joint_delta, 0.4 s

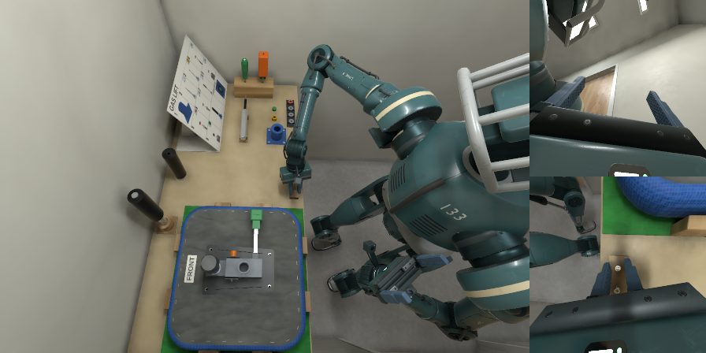R joints 70 76 -111 124 74 -43 -37, 295 -243 35, 3 35 -93, 100 -7 0, 24. L joints -10 18 -33 130 13 76 -149, 226 156 421, -6 11 99, 95 31 2, 110. Torso joints 412. Base. Camera 559 105 964, -16 -43 -89, -95 30 3

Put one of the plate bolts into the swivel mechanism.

R500500500500500500500476
